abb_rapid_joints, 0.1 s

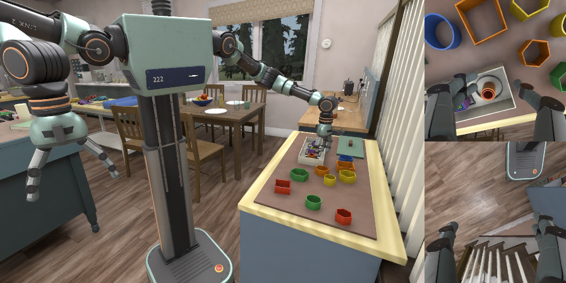R joints -19 111 130 -86 62 133, 363 -368 309, 0 0 -100, 0 100 0, 126, tips 0 -75 146, 12 74 147, -12 74 147. L joints -11 61 73 64 -72 79, 350 621 84, 0 0 -100, 8 -100 0, 62, tips 0 40 145, 12 -39 147, -12 -39 147. Torso joints 842. Base. Camera 849 -337 534, -78 51 -36, 56 83 -5
T_ROB_R: MoveAbsJ [-19.2,111.5,130.0,-86.5,61.7,132.7], vmax, fine, tool0;
T_ROB_R: g_MoveTo 126.1;
T_ROB_R: Set_thumb [0.0,-74.9,145.6];
T_ROB_R: Set_index [11.5,73.7,146.7];
T_ROB_R: Set_middle [-11.5,73.7,146.7];
T_ROB_L: MoveAbsJ [-10.5,60.5,73.3,64.2,-71.8,79.4], vmax, fine, tool0;
T_ROB_L: g_MoveTo 61.6;
T_ROB_L: Set_thumb [0.0,40.1,145.5];
T_ROB_L: Set_index [11.5,-38.5,146.7];
T_ROB_L: Set_middle [-11.5,-38.6,146.6];
Set_torso [841.5];
Set_base [0.0,0.0,0.0];

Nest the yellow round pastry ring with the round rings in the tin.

T_ROB_R: Set_index [11.5,73.6,146.8];
T_ROB_R: Set_middle [-11.5,73.6,146.8];
T_ROB_L: MoveAbsJ [-1.9,52.5,75.4,53.7,-79.3,75.9], vmax, fine, tool0;
T_ROB_L: g_MoveTo 62.4;
T_ROB_L: Set_thumb [0.0,40.7,145.5];
T_ROB_L: Set_middle [-11.5,-38.1,146.6];
Set_base [0.0,0.1,0.0];
